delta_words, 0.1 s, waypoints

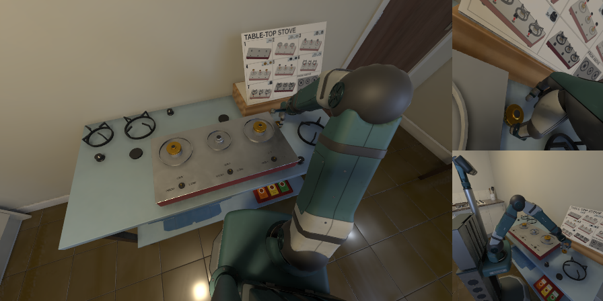R 280 614 587, 0 100 0, 19 0 98, 34, tips 15 13 125, 15 81 125, 6 44 75. Base. Camera 658, 0 84 54, 100 0 0

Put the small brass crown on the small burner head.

R right 1 down 5 near 1 tipaway 0 open 1t500500500i500500500m500500500 B500500500
